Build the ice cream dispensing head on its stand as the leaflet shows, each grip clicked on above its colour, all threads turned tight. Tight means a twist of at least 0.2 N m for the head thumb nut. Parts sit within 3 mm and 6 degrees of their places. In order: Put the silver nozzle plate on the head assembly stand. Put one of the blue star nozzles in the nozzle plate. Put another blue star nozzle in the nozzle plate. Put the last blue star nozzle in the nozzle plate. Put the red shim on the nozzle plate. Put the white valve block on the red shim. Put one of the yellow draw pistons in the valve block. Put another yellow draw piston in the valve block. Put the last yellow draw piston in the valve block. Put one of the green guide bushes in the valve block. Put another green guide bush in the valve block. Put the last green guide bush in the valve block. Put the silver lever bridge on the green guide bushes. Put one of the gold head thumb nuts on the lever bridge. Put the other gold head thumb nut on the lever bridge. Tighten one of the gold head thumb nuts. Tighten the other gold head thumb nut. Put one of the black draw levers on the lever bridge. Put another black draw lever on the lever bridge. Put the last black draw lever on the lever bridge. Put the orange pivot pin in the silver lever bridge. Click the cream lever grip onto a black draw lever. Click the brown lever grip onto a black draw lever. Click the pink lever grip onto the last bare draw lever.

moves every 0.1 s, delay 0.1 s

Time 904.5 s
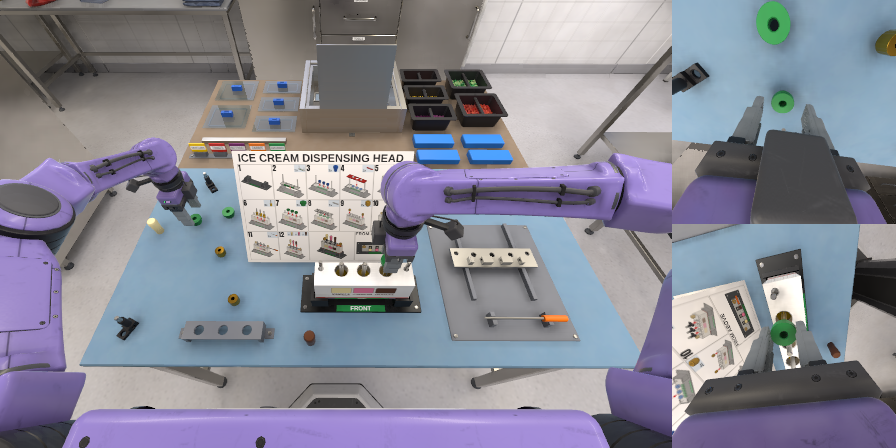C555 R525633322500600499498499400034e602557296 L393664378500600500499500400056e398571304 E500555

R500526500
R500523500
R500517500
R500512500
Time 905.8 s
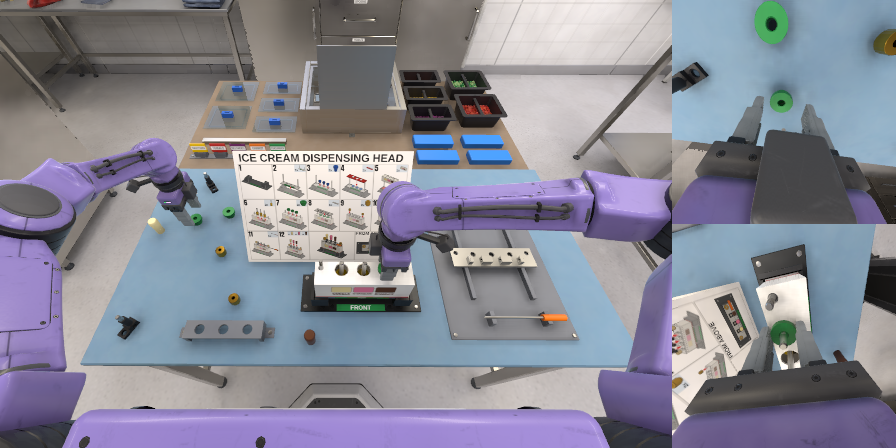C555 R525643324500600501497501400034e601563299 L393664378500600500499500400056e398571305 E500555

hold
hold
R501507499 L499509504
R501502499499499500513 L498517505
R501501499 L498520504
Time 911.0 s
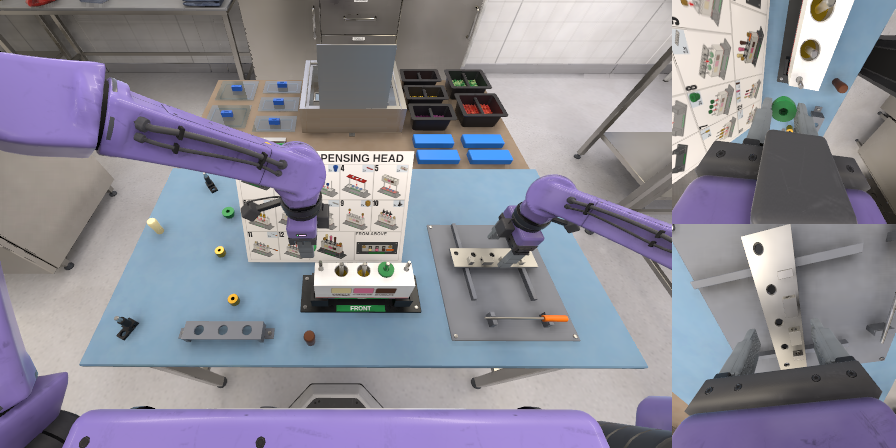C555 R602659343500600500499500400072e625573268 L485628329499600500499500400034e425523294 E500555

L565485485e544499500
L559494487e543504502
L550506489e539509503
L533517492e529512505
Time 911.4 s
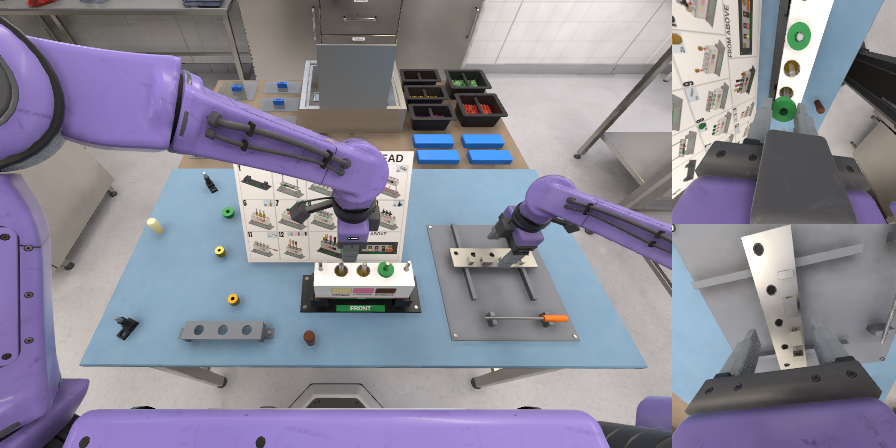C555 R602659343500600500499500400072e625573269 L506624324499600500499500400034e440523294 E500555

L517522496
L506517499
hold
L499503500
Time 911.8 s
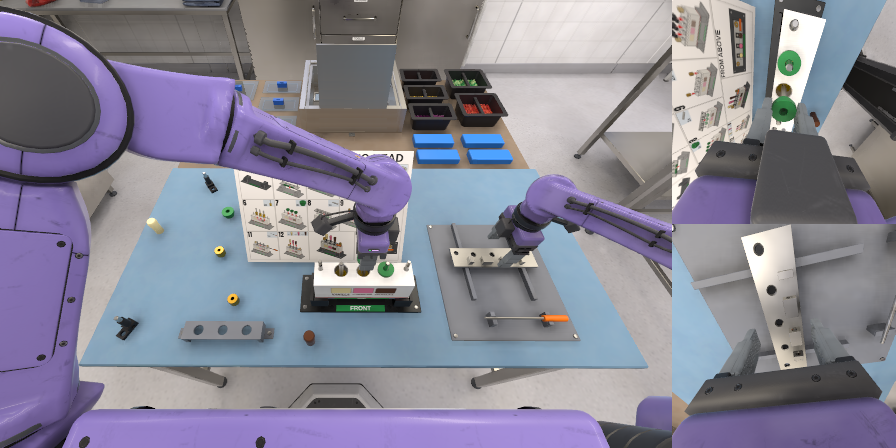C555 R602659343500600500499500400072e625573268 L512629322500600500499500400034e449526296 E500555

hold
hold
L500500500
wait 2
R499500499
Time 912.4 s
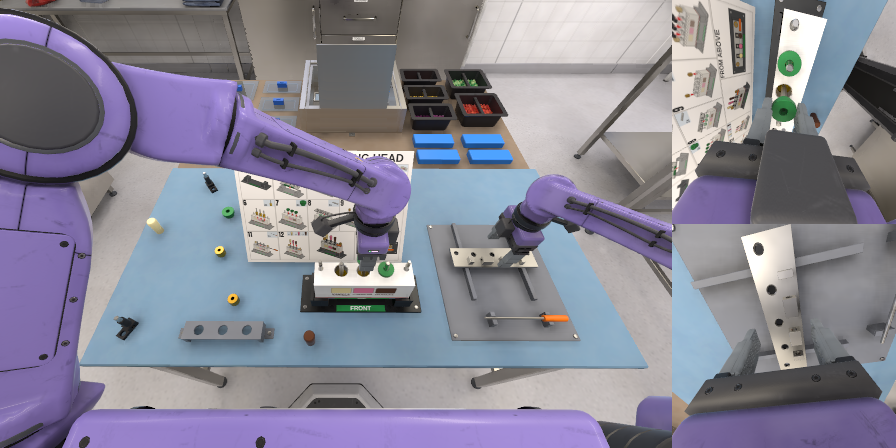C555 R602659343500600500499500400072e625573268 L512630322500600500499500400034e449527296 E500555

hold
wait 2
L500503500
L500506500
L500510500501500500500
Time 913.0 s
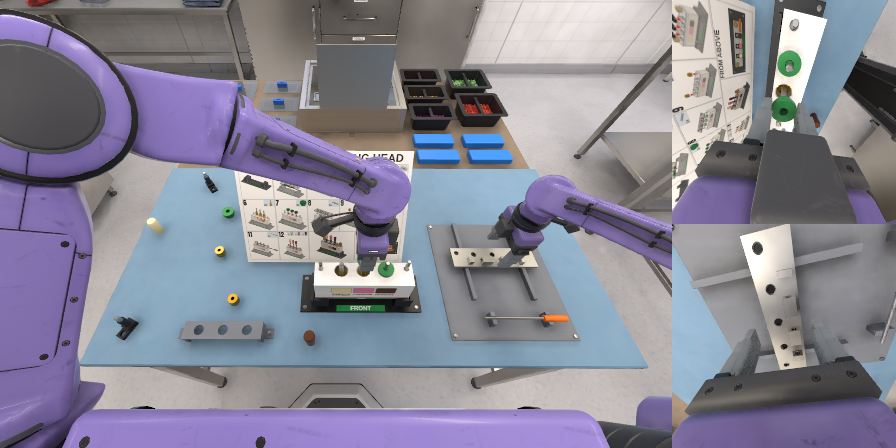C555 R602659343500600500499500400072e625573268 L513630322500600500499500400034e449527296 E500555

L500513500
L500519500
L500524500
L500525500
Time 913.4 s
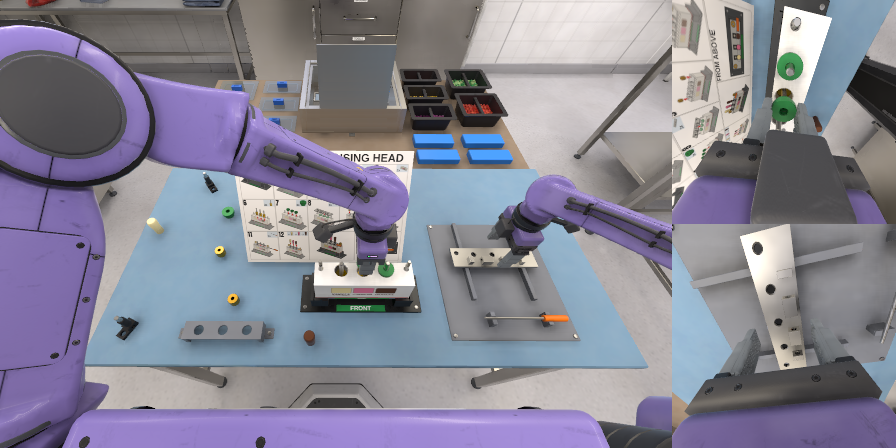C555 R602659343500600500499500400072e625573268 L513635322500600500499500400034e451528297 E500555

L500522500
L500516500
L500512500
L499510500
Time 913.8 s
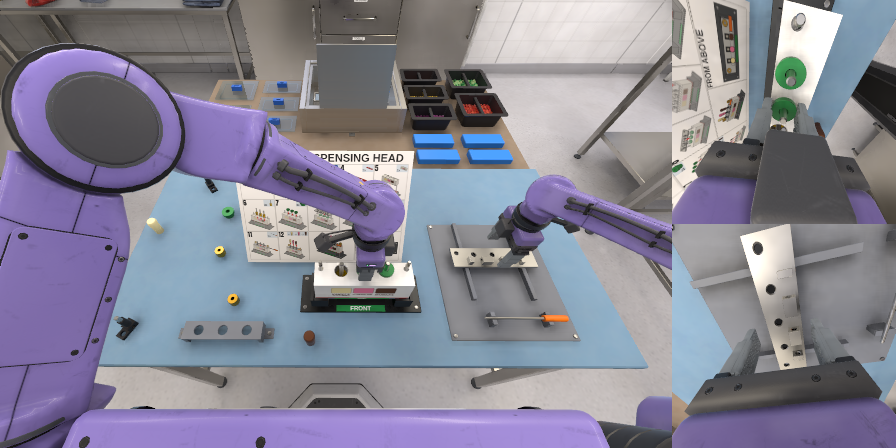C555 R602659343500600500499500400072e625573268 L513642322500600500499500400034e454532298 E500555

L499509499
L499511499
L499514499
hold
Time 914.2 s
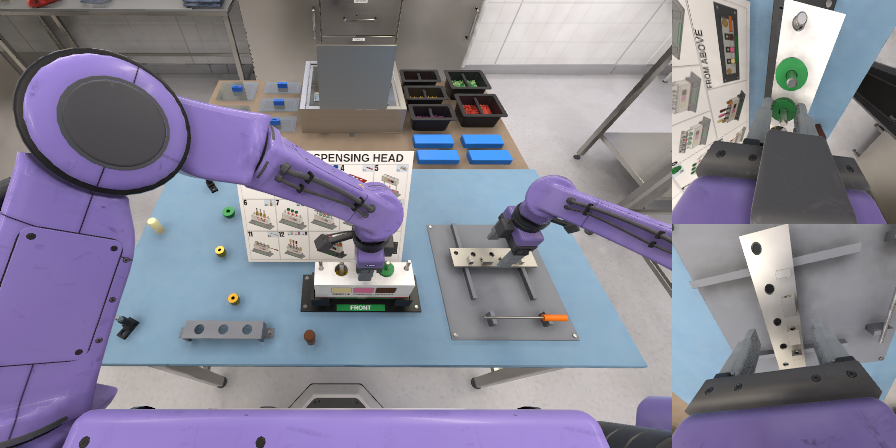C555 R602659343500600500499500400072e625573269 L513643323500600501499501400034e454533300 E500555

L499514499499501500500
hold
hold
hold
L499507500
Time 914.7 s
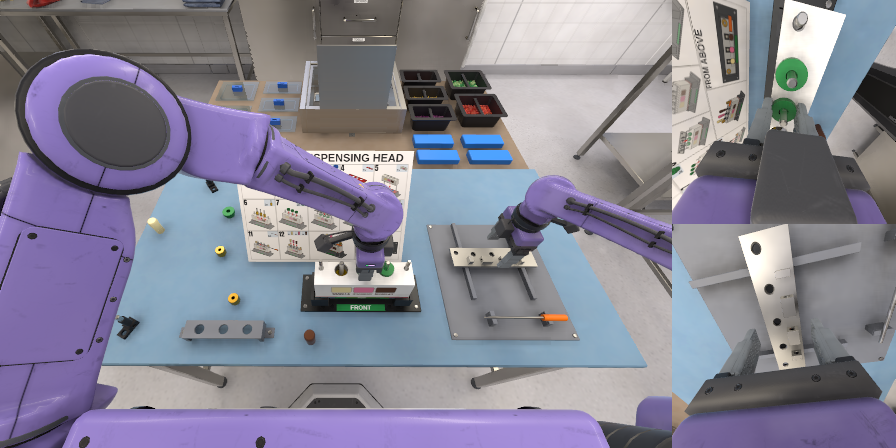C555 R602659343500600500499500400072e625573269 L513643323500600501499501400034e454533300 E500555

L499502500499501500514
L499501499
L499501497
hold
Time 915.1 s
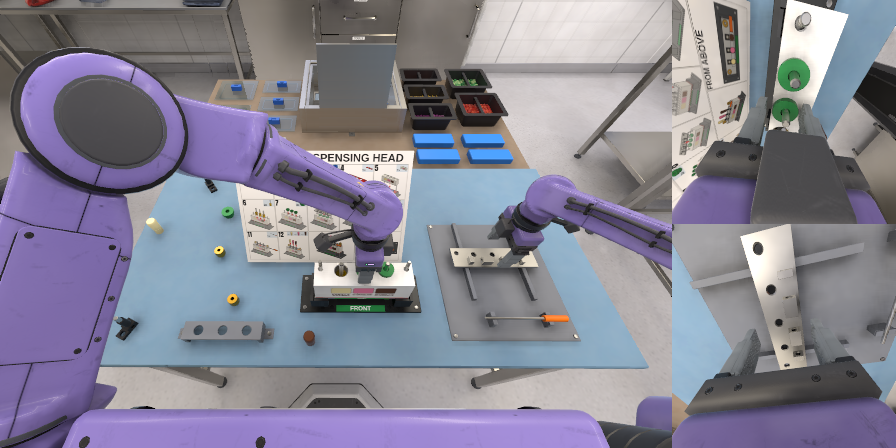C555 R602659343500600500499500400072e625572268 L512643322500600500499500400047e454533298 E500555

hold
hold
hold
hold
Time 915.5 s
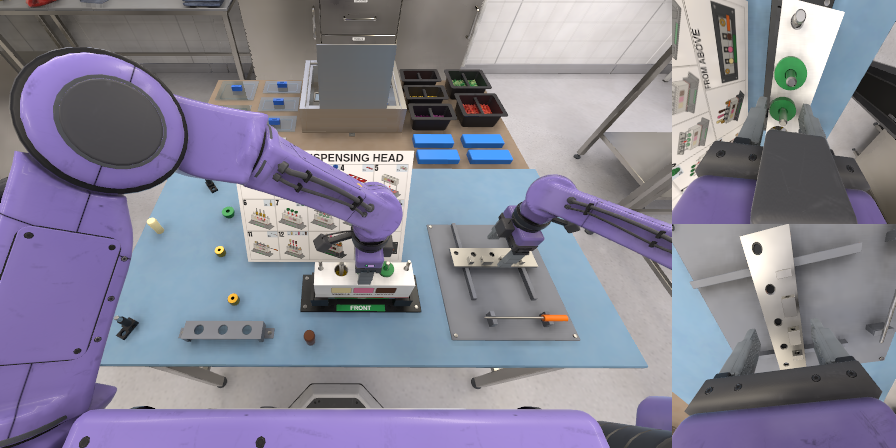C555 R602659343500600500499500400072e625573268 L512643322500600500498500400048e454533299 E500555

L500487500
L499472500e489487494
L493454502e478477490
L482448504501500500509e469474488
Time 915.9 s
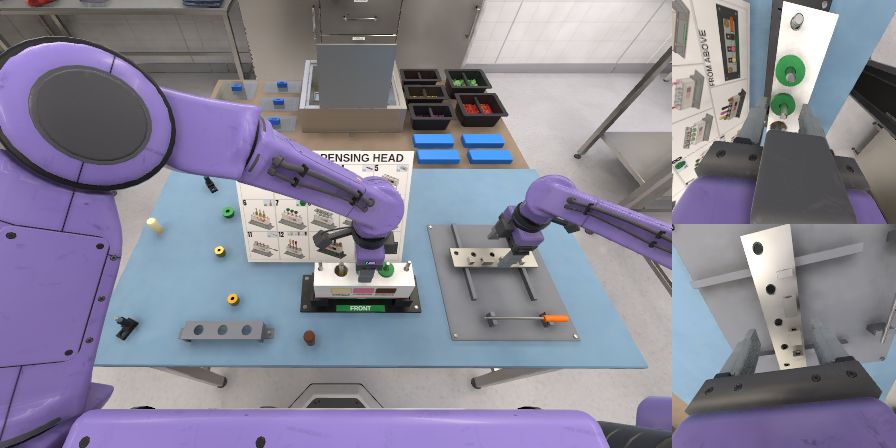C555 R602659343500600500499500400072e625573268 L512638322500600500498500400048e452531298 E500555

L464461508e460478490
L447482511
L435502514
L431512515
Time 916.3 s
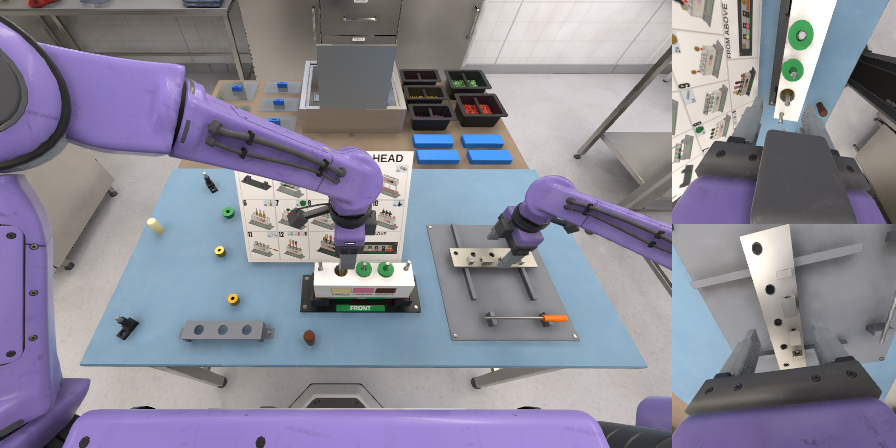C555 R602659343500600500499500400072e625573269 L500627325501600501498501400057e440524295 E500555

L430515515
L430516515e452507498
L430516515e452509496
L430517515499499501500e453512495
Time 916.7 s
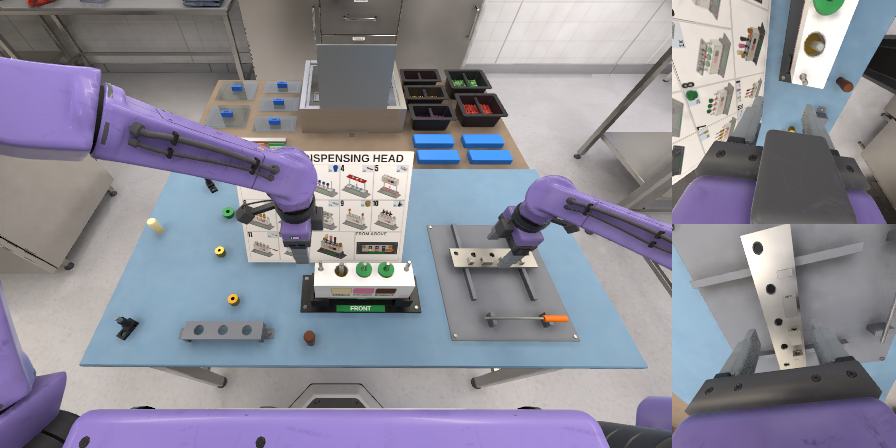C555 R602659343500600500499500400072e625573268 L477631330501600501498501400057e424524294 E500555

L430517515e455513493
L430517515
L431517516
L431517518
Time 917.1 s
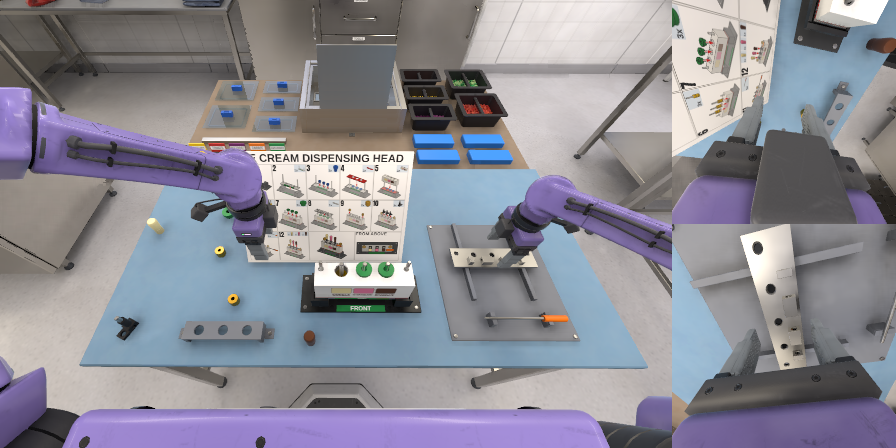C555 R602659343500600500499500400072e625573268 L454637336501600500499500400057e408528292 E500555

L433517522
L435518527e469525495
L439519534e476528501
L444520542e484531508
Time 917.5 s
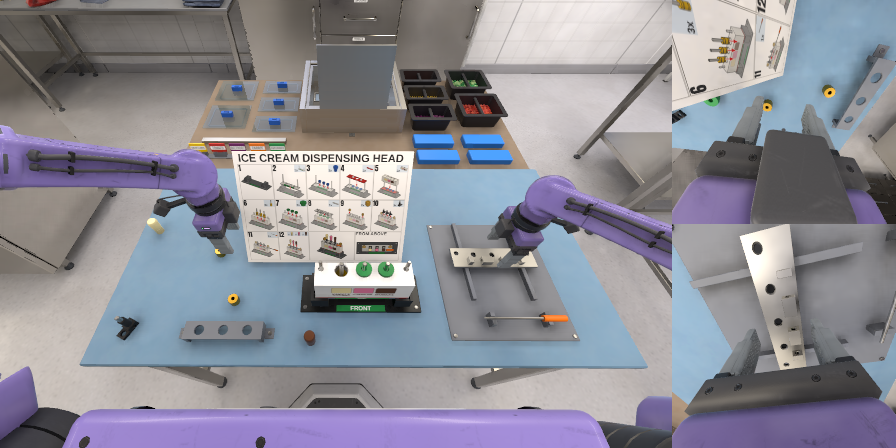C555 R602659343500600500499500400072e625573269 L432643344501600500499500400057e396534289 E500555

L455519551501500501500e497533518
L467519559
L481517566
L491518569
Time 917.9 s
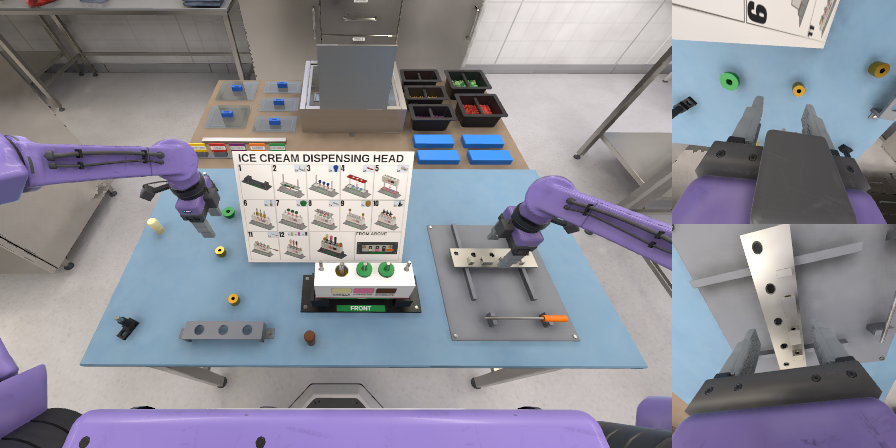C555 R602659343500600500499500400072e625573269 L417649360500600500499500400057e393546294 E500555

L498522564
L501529555
L503533537
L503532521
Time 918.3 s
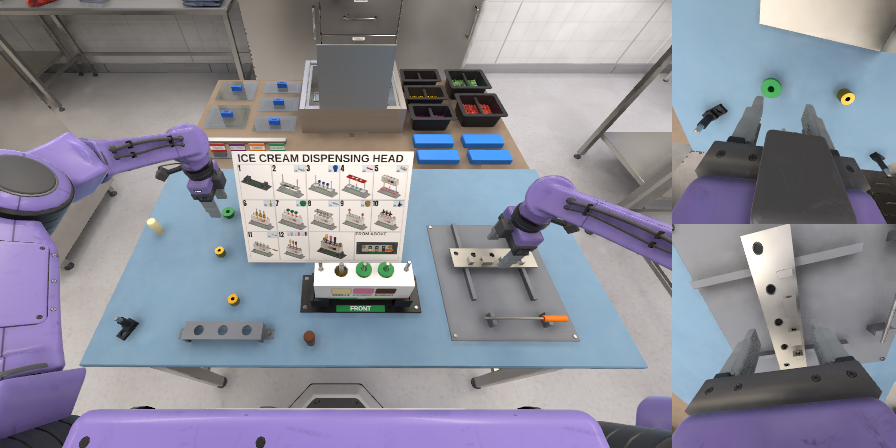C555 R602659343500600500499500400072e625573268 L415657380500600499499499400057e404561306 E500555

L503522509
hold
hold
hold
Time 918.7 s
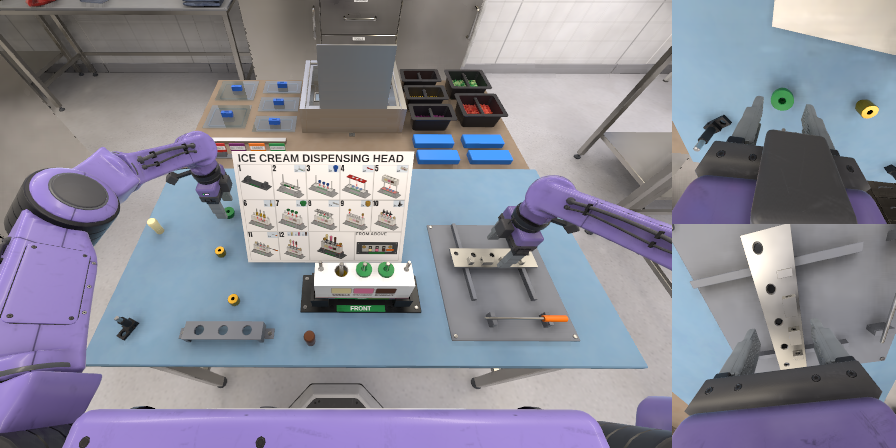C555 R602659343500600500499500400072e625573268 L415664384500600500499500400057e410572309 E500555

hold
L501500500
L501504501
L501512501
L501517502
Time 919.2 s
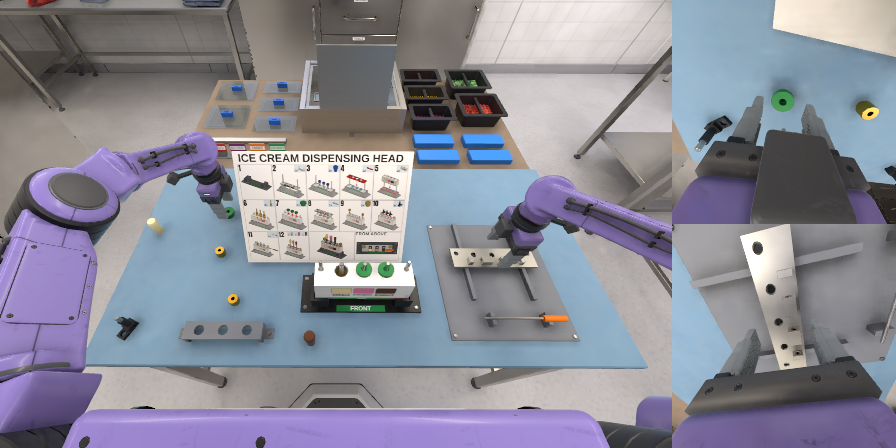C555 R602659343500600500499500400072e625573268 L416665384500600501499501400057e410572309 E500555

L501517502
L500512501
L500507500
hold
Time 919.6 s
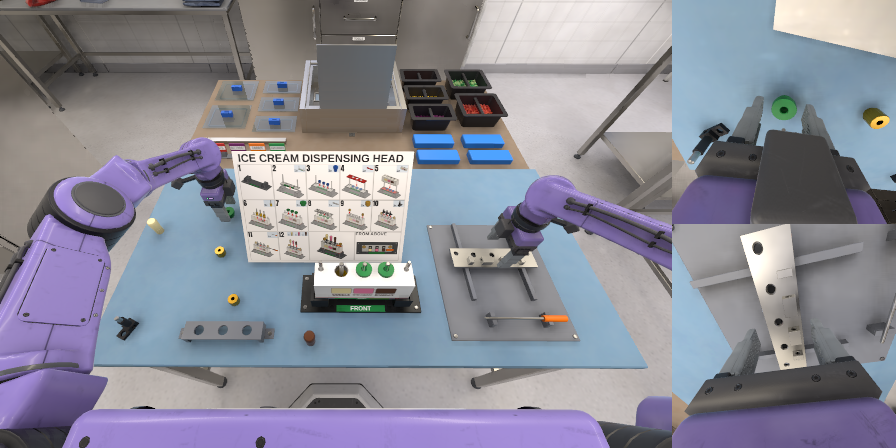C555 R602659343500600500499500400072e625573268 L416670385500600500499500400057e413577310 E500555

hold
hold
L500500500499500500460
L500500500499500500460
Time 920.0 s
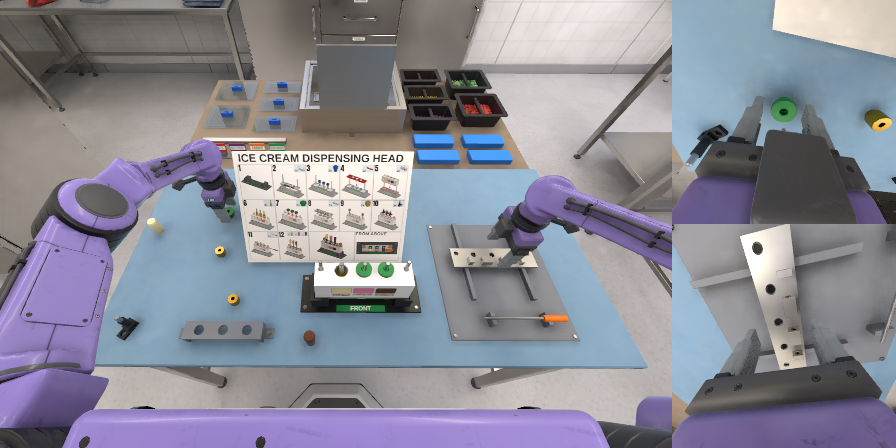C555 R602659343500600500499500400072e625573268 L416671385500600500499500400057e413577310 E500555

L500500500500500500460
hold
hold
L500500499500500500460
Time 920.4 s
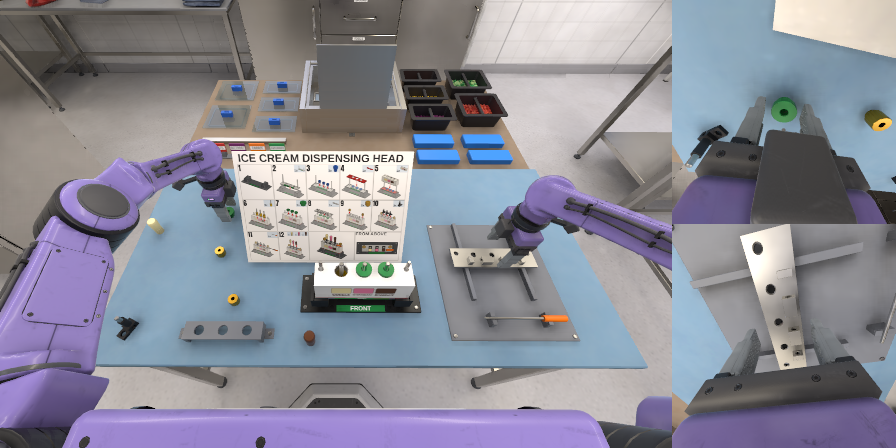C555 R602659343500600500499500400072e625573268 L416671385500600500499500400037e413577310 E500555

L500500500500500500490
L500500500500500500490
L500500500500500500490
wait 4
L500487499
L500473496
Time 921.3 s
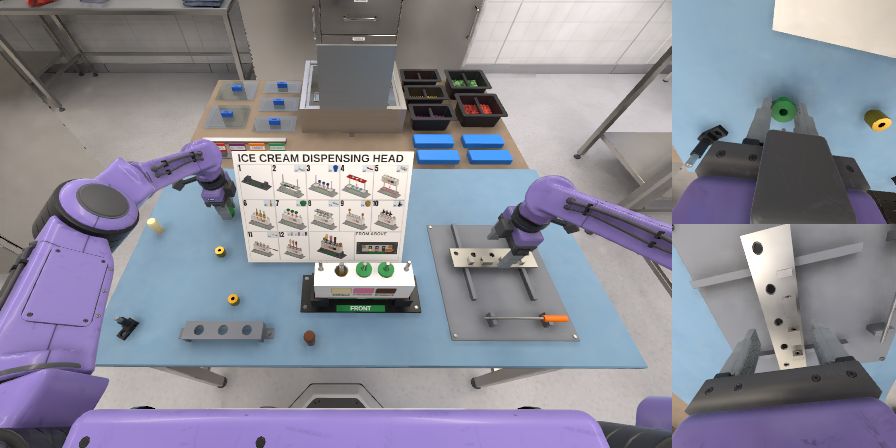C555 R602659343500600500499500400072e625573268 L416671385500600500499500400034e413577310 E500555

L499458485e474455490
L500453470e465444481
L502458453e460440472
L505466441e462443466
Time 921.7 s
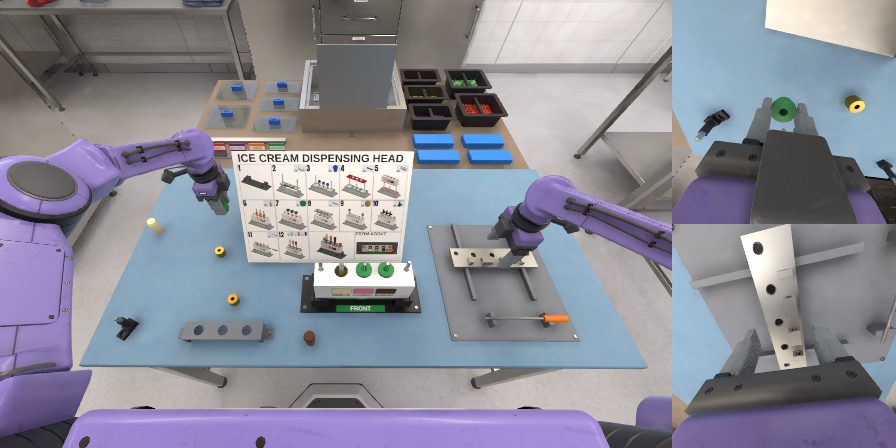C555 R602659343500600500499500400072e625573268 L416658379499600501499501400034e406565307 E500555

L512474435e468451465
L519476435
L529476439
L537476444
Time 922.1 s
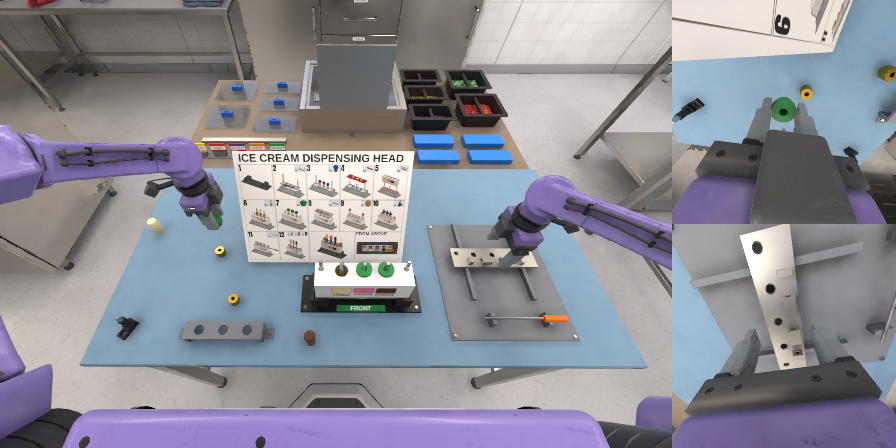C555 R602659343500600500499500400072e625573269 L420648359500600501499501400034e395547296 E500555

L545476450
L551476457
L557477464e520474495
L561478470
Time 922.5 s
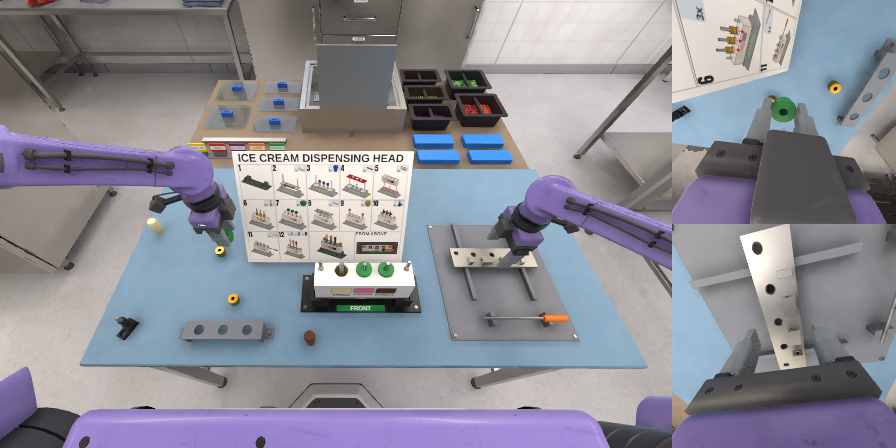C555 R602659343500600500499500400072e625573269 L435640343500600501499501400034e395534289 E500555

L564479475
L565479479
L566479482
L567480482
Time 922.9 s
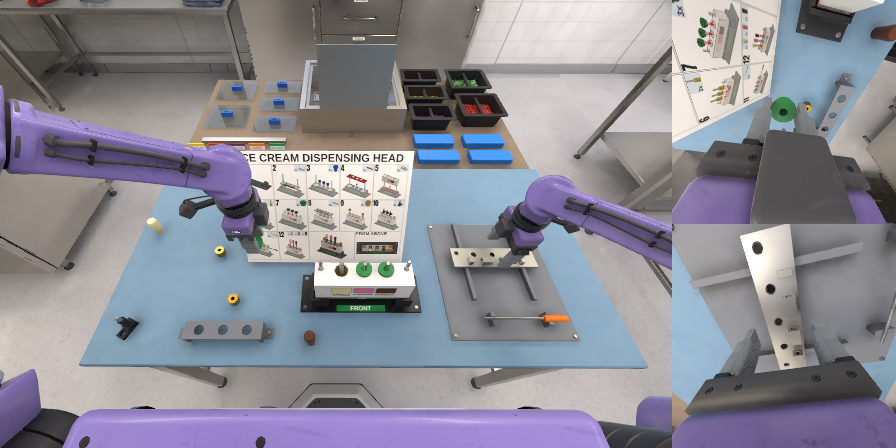C555 R602659343500600500499500400072e625573268 L455633334499600501499501400034e406526289 E500555

L567480482e540488506
L567480483499501499500
L567479483
L565481483
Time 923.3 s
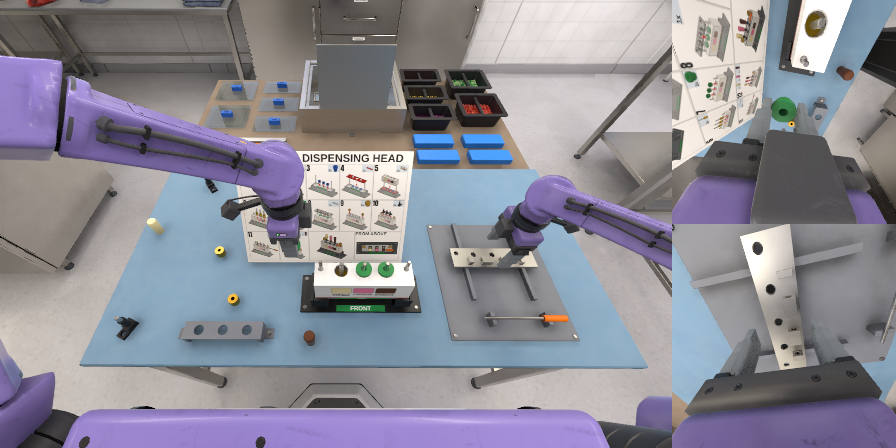C555 R602659343500600500499500400072e625573268 L477626328499600500499500400034e420522291 E500555

L561491484
L553502486
L536515490
L520521495
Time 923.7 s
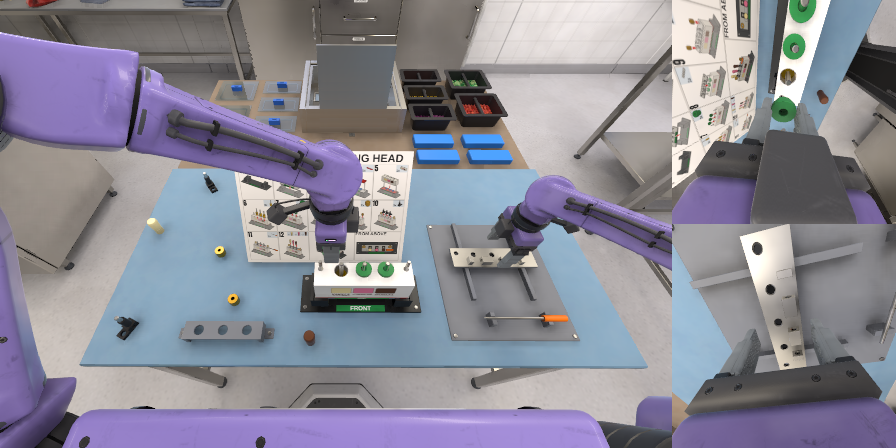C555 R602659343500600500499500400072e625573269 L497624323499600500498500400034e434520292 E500555

L507518498
L501510500
hold
hold
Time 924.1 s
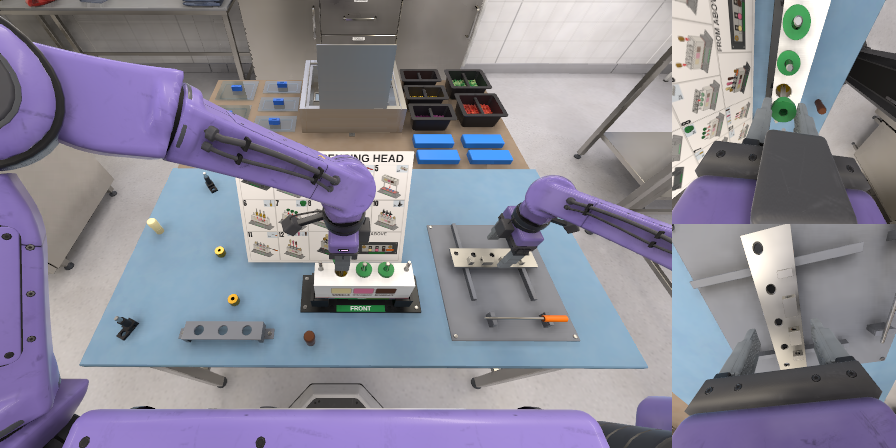C555 R602659343500600500499500400072e625573268 L500629322500600500498500400034e440523294 E500555

L500500500
hold
L500502501
L500505501501499500500
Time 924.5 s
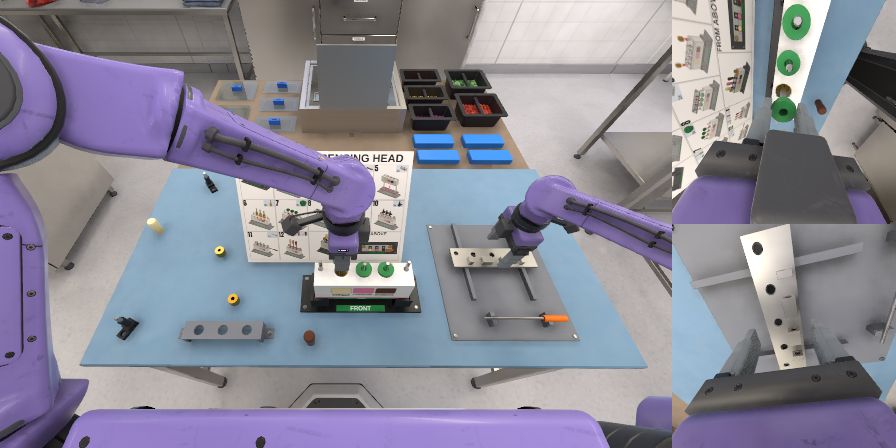C555 R602659343500600500499500400072e625573268 L500629322500600500498500400034e440523294 E500555

L501508501
L501510501
L501514500e504508507
L500521500
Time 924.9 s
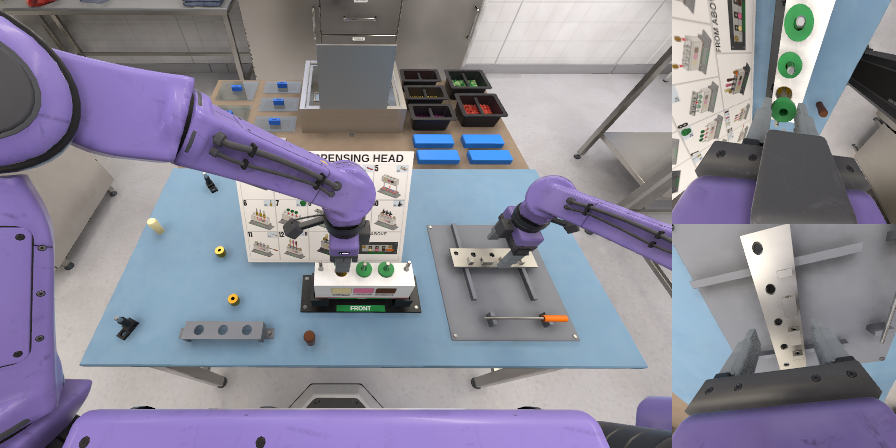C555 R602659343500600500499500400072e625573268 L500632323500600500499500400034e442524295 E500555

L500525500
L500525500
L500521500
L500516499
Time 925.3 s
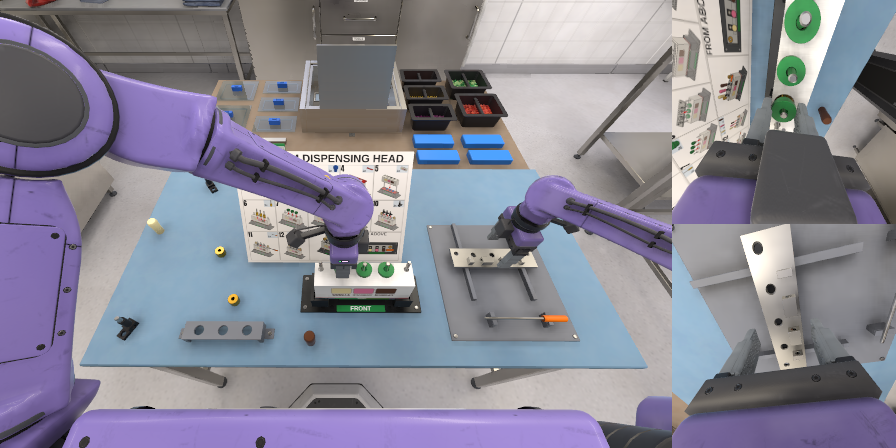C555 R602659343500600500499500400072e625573268 L501640323500600500499500400034e444527297 E500555

L500513499
L499512500
L499514500
L499515500
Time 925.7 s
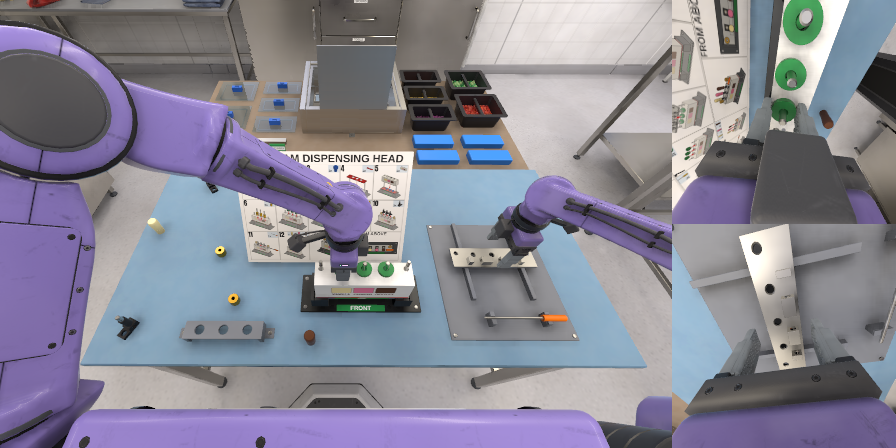C555 R602659343500600500499500400072e625573269 L501643323500600501499501400034e446529299 E500555

L499514500
L499514500
hold
hold
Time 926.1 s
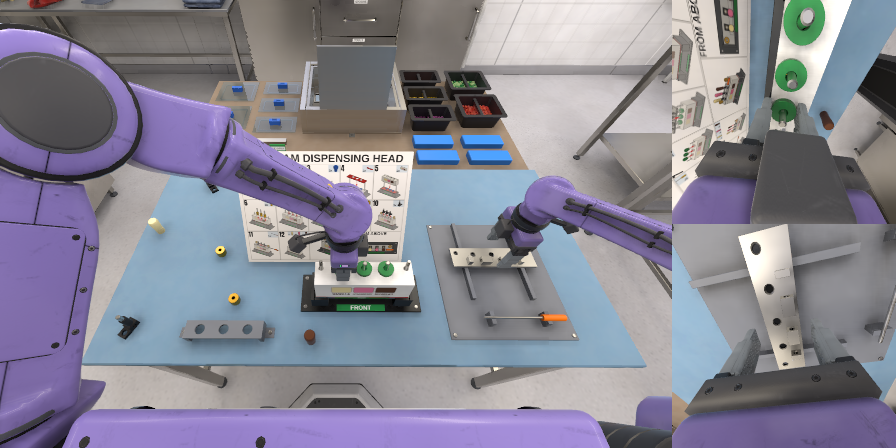C555 R602659343500600500499500400072e625573270 L501644324500600502500502400035e446530300 E500555

hold
R500501502 L500501502500500500500
hold
hold
hold
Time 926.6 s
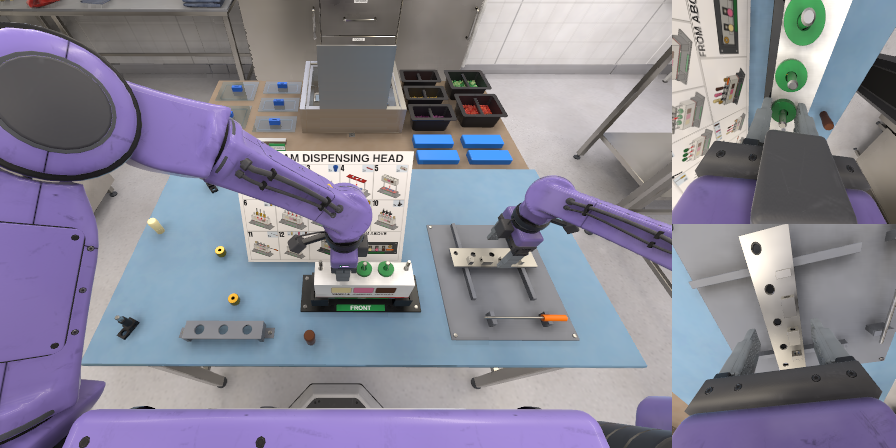C555 R602659343500600500499500400072e625573269 L501643323500600501500501400034e446529299 E500555

hold
R502508501 L500501502500500500513
R503516501
R502523501
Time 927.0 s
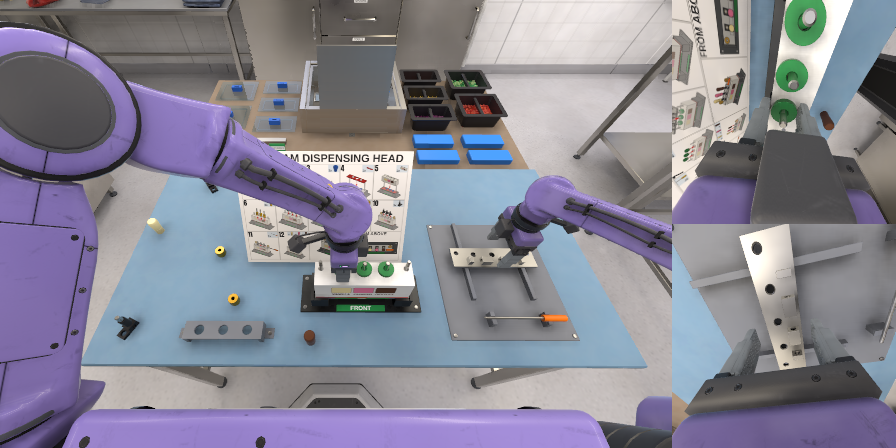C555 R602660343500600500499500400072e625573269 L501643323500600501500501400047e446529299 E500555

R501524500
R500520500
R500515500
R500508500
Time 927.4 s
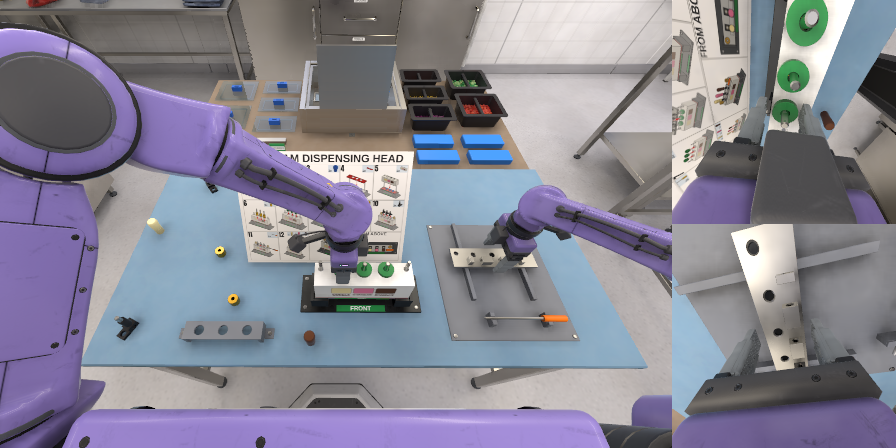C555 R603667343500600500499500400072e624574271 L501643323500600501500501400047e446529299 E500555

R500504500
hold
hold
R500500500500500500460
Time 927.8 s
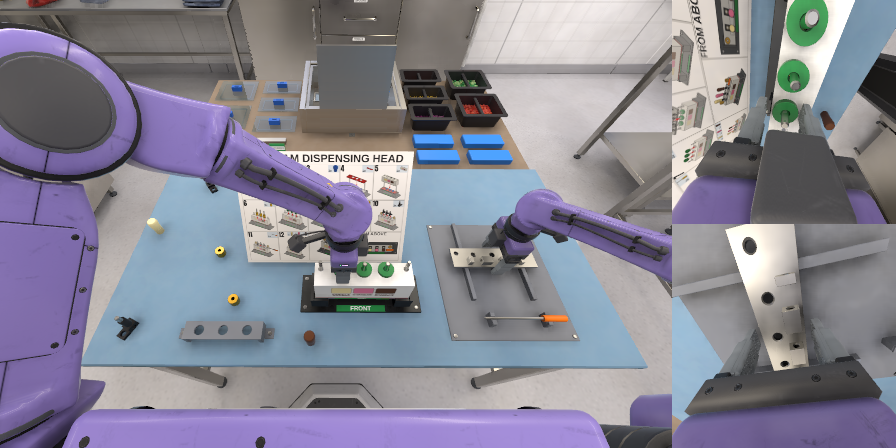C555 R603669343500600500499500400072e623575272 L501644323500600501500501400047e446529299 E500555

R500500500500500500460
R500500500500500500460
R500500500500500500490
R500500500500500500490
R500500500500500500490
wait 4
R500486501 L500489500
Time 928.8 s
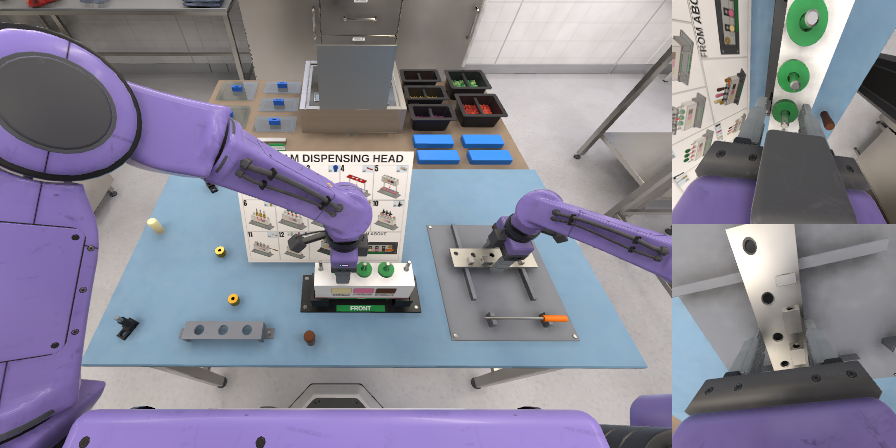C555 R603669343500600500499500400056e623575272 L501644323500600501500501400047e446529299 E500555

R499471501 L499476500
R493451501 L496458500
R483438499 L487449499
R466436499 L470454499
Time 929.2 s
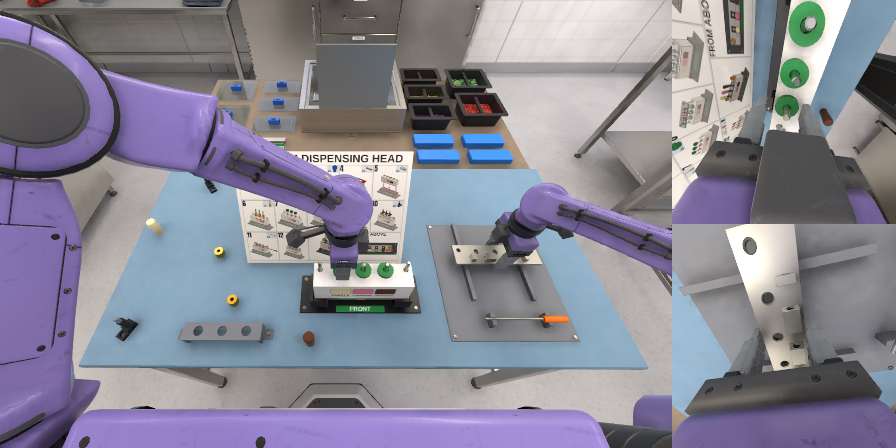C555 R602663342500600500499500400056e624573269 L500637323500600501500501400047e443526295 E500555

R451444499e498488504 L453469500e453483484
R438458499 L440487502e448491487
R431469498 L434499504
R428475495 L432505504
